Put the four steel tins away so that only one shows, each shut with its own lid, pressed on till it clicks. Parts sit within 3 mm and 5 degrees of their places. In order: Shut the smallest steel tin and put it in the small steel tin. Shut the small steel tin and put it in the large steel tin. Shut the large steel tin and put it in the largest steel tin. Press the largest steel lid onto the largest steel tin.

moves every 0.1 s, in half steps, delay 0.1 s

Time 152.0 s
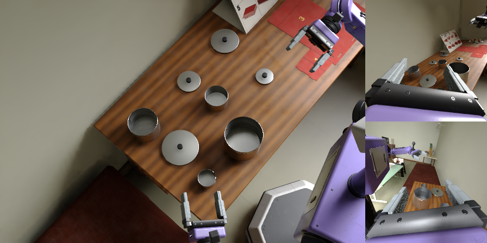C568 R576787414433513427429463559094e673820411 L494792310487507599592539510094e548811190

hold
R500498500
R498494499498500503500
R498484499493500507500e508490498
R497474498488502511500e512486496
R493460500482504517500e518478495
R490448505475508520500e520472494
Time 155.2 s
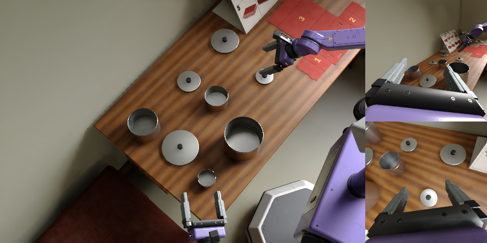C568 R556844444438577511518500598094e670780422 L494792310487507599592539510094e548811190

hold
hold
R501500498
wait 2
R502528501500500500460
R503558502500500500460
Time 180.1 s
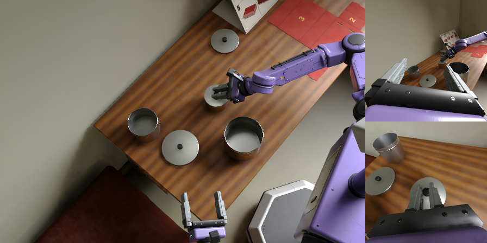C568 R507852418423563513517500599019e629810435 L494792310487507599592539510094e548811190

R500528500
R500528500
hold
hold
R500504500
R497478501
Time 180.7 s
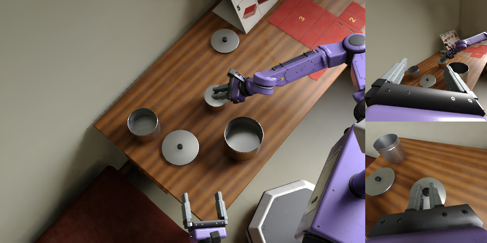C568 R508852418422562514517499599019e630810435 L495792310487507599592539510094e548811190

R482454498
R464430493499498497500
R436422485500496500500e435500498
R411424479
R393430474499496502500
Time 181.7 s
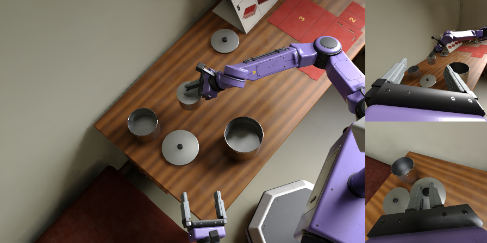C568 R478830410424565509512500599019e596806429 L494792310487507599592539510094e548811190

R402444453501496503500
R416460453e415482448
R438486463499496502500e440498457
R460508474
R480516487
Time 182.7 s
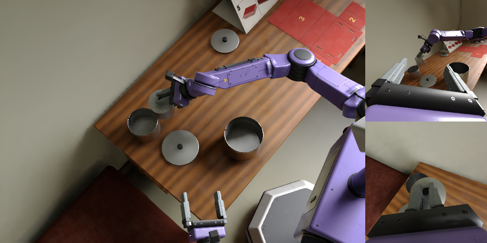C568 R458824401424564507509500600019e579804419 L494792310487507599592539510094e548811190

hold
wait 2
R477498488
R451498476
R422500459
R407502452
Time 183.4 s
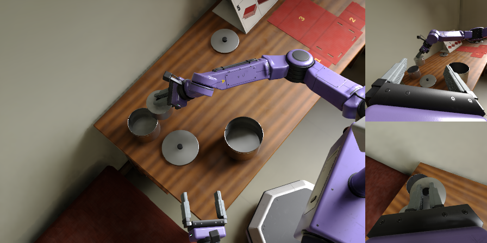C568 R453824399424564507509500600019e573803414 L494792310487507599592539510094e548811190

R409508453
R425518461
R452536474
R477554488
R493574496
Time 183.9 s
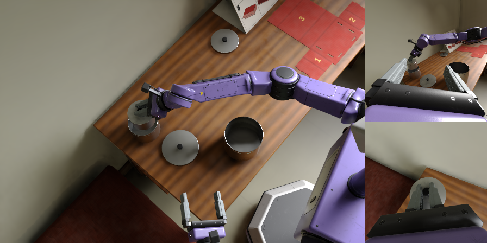C568 R437828391424564507509500600019e562801398 L494792310487507599592539510094e548811190

R498586499
R500590500
R500584500
R501568498
R503550499
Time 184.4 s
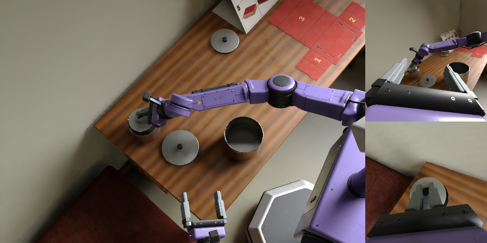C568 R437845391424564507509500600019e562808395 L494792310487507599592539510094e548811190

R503530499
R503518499
hold
hold
hold
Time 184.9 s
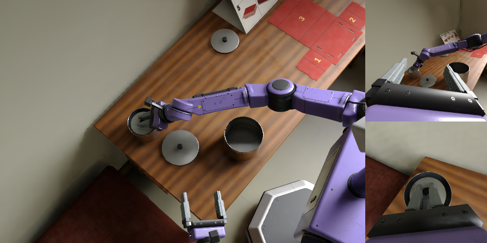C568 R437851391424564507509500600019e562810394 L494792310487507599592539510094e548811190

hold
R500498500500500500523
hold
hold
hold
R500488500
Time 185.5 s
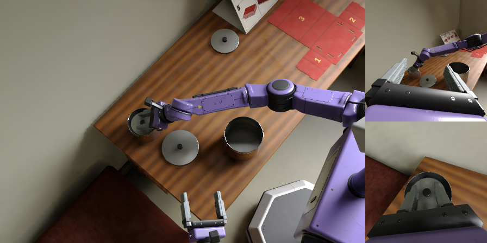C568 R437851390424564507509500600042e562810394 L494792310487507599592539510094e548811190

R500462500
R506442509500502500500e506486520
R516438520500504500500
R534450543500508500500
R557466567500512500500
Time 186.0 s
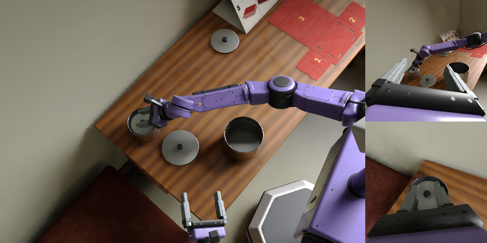C568 R438842392424564508510500599042e564808399 L494792310487507599592539510094e548811190

R577482592500516500500
R590494605498518499500
R594502613498520499500
R596508614499520497500e588512578
R597512615499520497500e589512569
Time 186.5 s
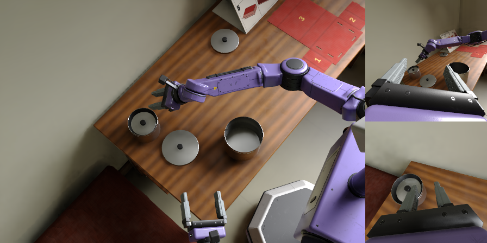C568 R454839411425564517522500598042e580809418 L494792310487507599592539510094e548811190

R597512615499520497500
R596512616500522500500
R596514616500522500500
R597516615499522497500
R597514615499520497500e589498536
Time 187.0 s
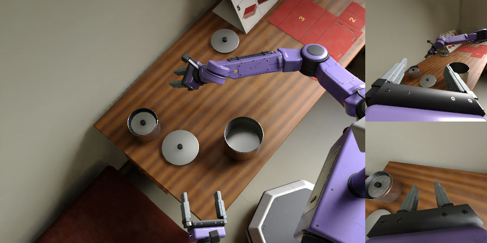C568 R474841434429564527536500593042e598810429 L494792310487507599592539510094e548811190

R597514615499520497500e588498530
R597516615500520500500
R597516615500520500500
R597516615500520500500
R597516615501520498500
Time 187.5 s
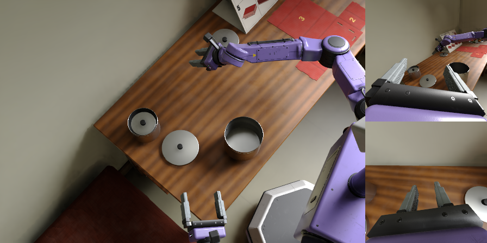C568 R493844458434565537549500587042e616809435 L494792310487507599592539510094e548811190

R596518614501522498500
R594522613498520499500e561490506
R592526609498520499500e556494502
R582532595498518499500
R564538574501516498500
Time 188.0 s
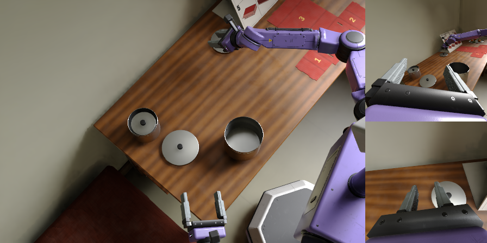C568 R513849480440566546561500580042e628807436 L494792310487507599592539510094e548811190

R543534551
R523524527
R510510511500504500500
hold
R502500501
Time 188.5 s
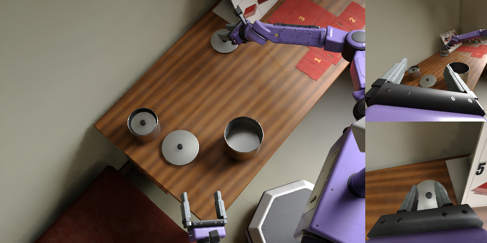C568 R520854489443566549565500576042e630807436 L494792310487507599592539510094e548811190

hold
hold
R500500500
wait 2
R500526500
R497552501
R497564501
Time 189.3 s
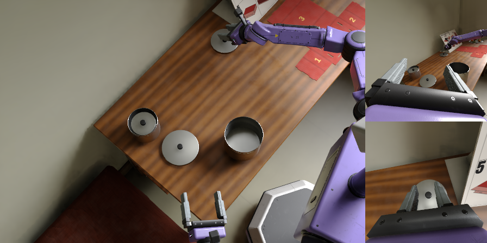C568 R520857489443566549566500575042e630808435 L494792310487507599592539510094e548811190

R499560502
R500542500
R503528499
hold
hold
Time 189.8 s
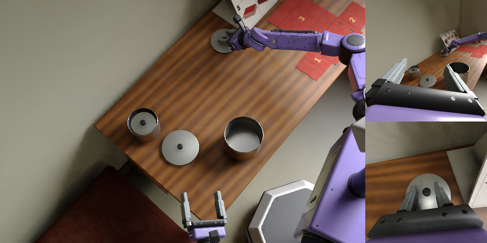C568 R520866489443566549566500575042e628810435 L494792310487507599592539510094e548811190

hold
hold
R498500499500500500460
R500500500500500500460
R500500500500500500466
hold
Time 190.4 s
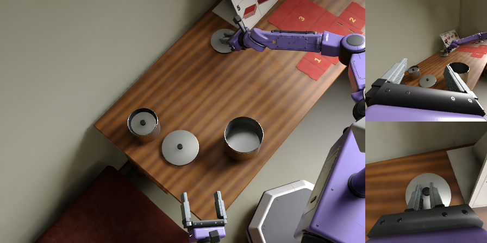C568 R520866489443566550566500575019e628811435 L494792310487507599592539510094e548811190

R498496499
R496478495500498500500
R489458488500494500500
R471442467500490500500
R450440442500486500500e485494502
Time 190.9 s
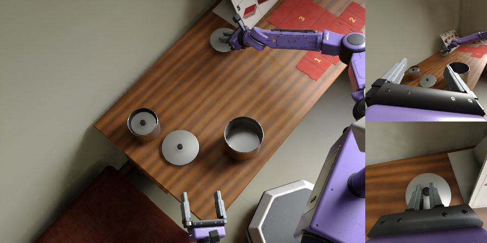C568 R518861487442566548564500577019e628809435 L494792310487507599592539510094e548811190

R429442419500482500500e469502499
R417448404500478500500
R409452397500476500500
R407456393500476500500
R407458390502476501500
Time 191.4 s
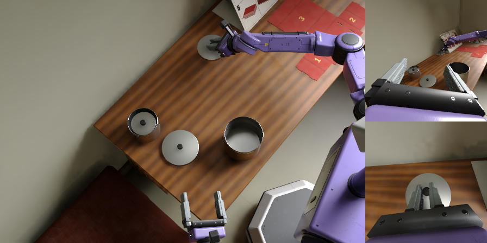C568 R502850468436566539552500585019e620809435 L494792310487507599592539510094e548811190

R407460390499476502500
R407462390499476502500e427506484
R406464390500476500500e420506480
R406464390500476500500
R405464389500476500500
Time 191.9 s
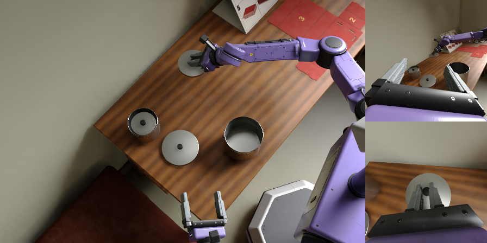C568 R482843446430566528537500593019e605810432 L494792310486507599592539510094e548811190

R406464387500476500500
R406464387502476501500
R408466388501478503500
R406470390499478502500e411492446
R408478391500478500500e414494438
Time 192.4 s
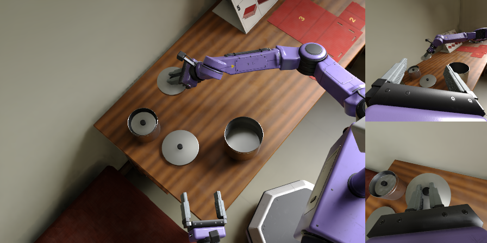C568 R463836424426566516521500598019e587807424 L494792310487507599592539510094e548811190

R414488397500478500500
R431504415500482500500
R451516440502486501500
R472518466
R488514485499496502500
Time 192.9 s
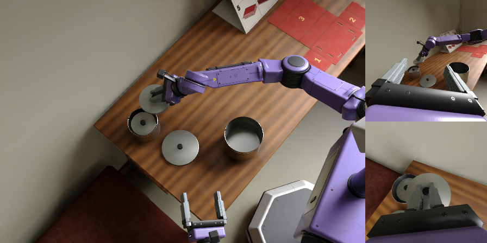C568 R449837408425566507509500600019e574807413 L494792310487507599592539510094e548811190

R496506495
hold
hold
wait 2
R483500475
R465500447
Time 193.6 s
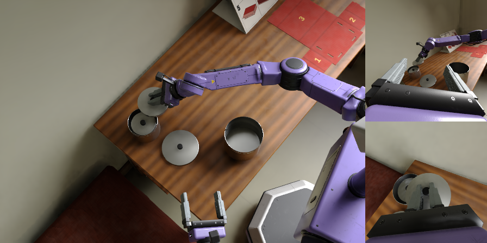C568 R449837407425566506509500600019e573807412 L494792310487507599592539510094e548811190

R448504419
R441510410
R452520427
R469528452502500501500
R486534477
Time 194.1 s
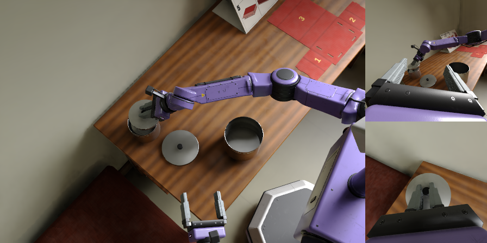C568 R439840392425566506509500600019e563806398 L494792310487507599592539510094e548811190

R495534490
R499530497
R498526499
R500518500
hold
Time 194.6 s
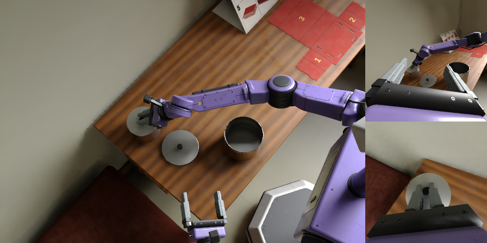C568 R437846391425565507509500600019e562808396 L494792310487507599592539510094e548811190

hold
hold
R502514501
R502520501
R500524500
R500528500
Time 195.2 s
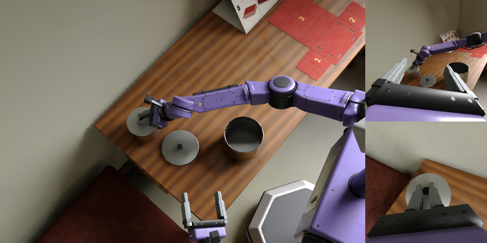C568 R437846391424564507509500600019e563808396 L494792310487507599592539510094e548811190

R500528500
hold
hold
R500500500
R503472502499498494500
R514436511499490494500e512478534
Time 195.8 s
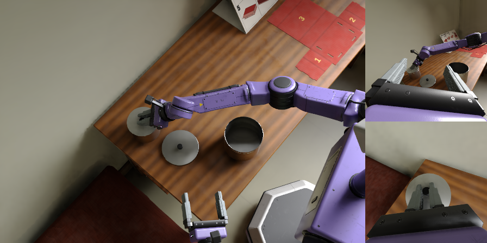C568 R437846391424564507509500600019e563808396 L494792310487507599592539510094e548811190

R531400522499480497500
R560388532500472500500
R584392535501468503500
R603410535501466503500
R614422530499464502500
